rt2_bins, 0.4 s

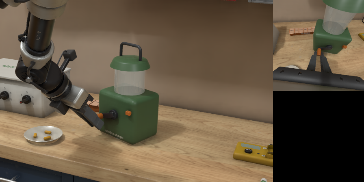R 508 -158 49, 65 -24 -72, -35 -94 0, 16. Camera -443 -626 497, 89 33 -32, 36 -93 4

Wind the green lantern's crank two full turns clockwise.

0 125 119 162 128 128 128 225
